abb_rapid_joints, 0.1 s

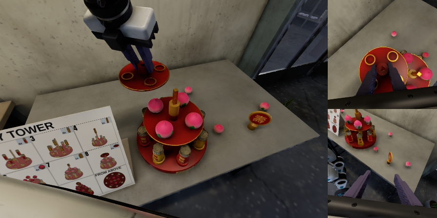R joints 49 101 -44 78 -40 88 -78, 389 -511 293, 35 61 -72, 87 -50 0, 70. L joints 112 44 -85 117 -92 90 65, 477 147 323, 45 -6 -89, -14 -99 0, 33. Torso joints 378. Base. Head 12 50. Camera 146 16 543, 63 13 -77, 21 -98 0
T_ROB_R: MoveAbsJ [48.6,101.0,-44.1,78.0,-40.5,87.6,-78.2], vmax, fine, tool0;
T_ROB_R: g_MoveTo 70.4;
T_ROB_L: MoveAbsJ [111.6,44.0,-84.9,116.7,-91.5,89.7,65.1], vmax, fine, tool0;
T_ROB_L: g_MoveTo 33.2;
Set_torso [378.2];
Set_base [0.0,0.0,0.0];
Set_head [12.0,50.0];

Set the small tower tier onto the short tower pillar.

T_ROB_R: MoveAbsJ [48.6,101.0,-44.2,77.9,-40.4,87.6,-78.3], vmax, fine, tool0;
T_ROB_L: MoveAbsJ [115.4,37.7,-83.1,114.4,-87.2,91.4,67.8], vmax, fine, tool0;
T_ROB_L: g_MoveTo 0.1;
